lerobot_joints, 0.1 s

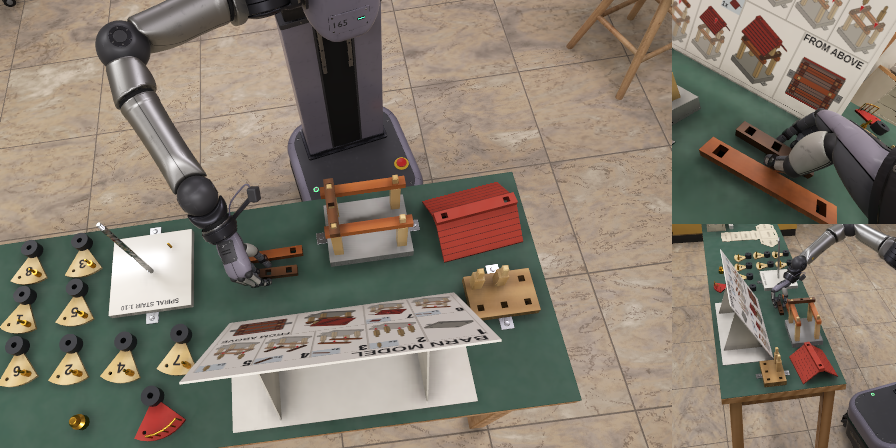R joints 123 74 34 96 100 21 -145, 540 -309 13, 9 43 -90, 98 -21 0, 11, tips 13 22 105, 13 56 106, 5 37 63, -8 34 55. Torso joints 679. Base. Camera 946 -204 958, -44 5 -90, 29 95 -9
{"j1.pos": 123.3, "j2.pos": 73.6, "j3.pos": 34.0, "j4.pos": 96.1, "j5.pos": 100.0, "j6.pos": 21.3, "j7.pos": -144.8, "grip.pos": 14, "thumb_x.pos": 12.9, "thumb_y.pos": 22.3, "thumb_z.pos": 104.8, "index_x.pos": 12.9, "index_y.pos": 56.0, "index_z.pos": 105.8, "middle_x.pos": 5.5, "middle_y.pos": 36.7, "middle_z.pos": 62.7, "ring_x.pos": -8.3, "ring_y.pos": 33.9, "ring_z.pos": 55.2, "t1.pos": 678.8, "forward.pos": 0.0, "left.pos": 0.0, "turn_left.pos": 0.0}

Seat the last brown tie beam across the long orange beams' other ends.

{"j1.pos": 123.2, "j2.pos": 73.5, "j3.pos": 33.9, "j4.pos": 96.1, "j5.pos": 100.0, "j6.pos": 21.2, "j7.pos": -144.8, "grip.pos": 8, "thumb_x.pos": 12.9, "thumb_y.pos": 28.3, "thumb_z.pos": 104.7, "index_x.pos": 13.0, "index_y.pos": 50.0, "index_z.pos": 105.8, "middle_x.pos": 5.2, "middle_y.pos": 36.9, "middle_z.pos": 62.2, "ring_x.pos": -8.3, "ring_y.pos": 33.8, "ring_z.pos": 54.9, "t1.pos": 678.7, "forward.pos": 0.0, "left.pos": 0.0, "turn_left.pos": 0.0}
